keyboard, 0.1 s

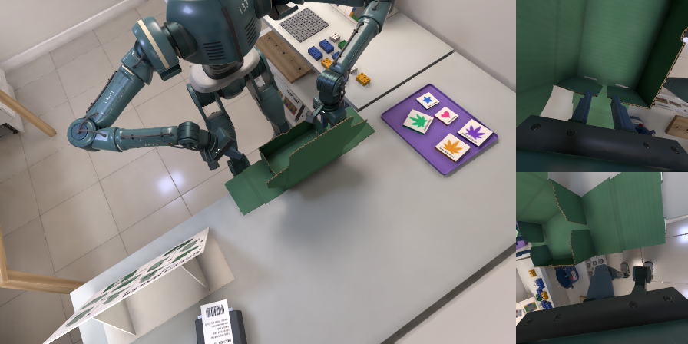R -197 877 497, 51 85 10, -74 50 -46, 0. L 115 880 577, 4 100 -7, -53 8 85, 34. Base. Camera 1765, -13 89 44, 99 14 0

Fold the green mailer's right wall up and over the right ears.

L> z2
